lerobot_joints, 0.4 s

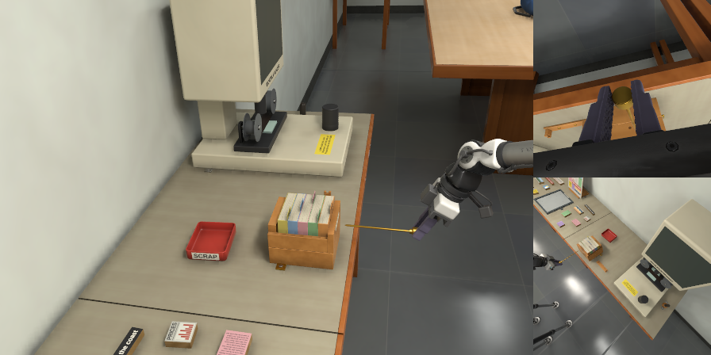R joints -93 108 112 140 122 46 118, 610 151 98, 46 1 -89, -2 100 1, 21. Torso joints 685. Base. Camera 666 1172 821, 25 -83 -50, -97 -25 -6
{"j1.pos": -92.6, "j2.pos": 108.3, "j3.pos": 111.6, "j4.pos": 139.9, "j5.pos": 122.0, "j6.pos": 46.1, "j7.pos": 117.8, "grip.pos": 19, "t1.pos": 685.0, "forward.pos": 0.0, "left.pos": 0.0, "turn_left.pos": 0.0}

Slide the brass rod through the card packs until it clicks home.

{"j1.pos": -86.7, "j2.pos": 102.3, "j3.pos": 115.4, "j4.pos": 137.0, "j5.pos": 128.8, "j6.pos": 49.3, "j7.pos": 113.7, "grip.pos": 0, "t1.pos": 685.1, "forward.pos": 0.2, "left.pos": 0.0, "turn_left.pos": 0.0}
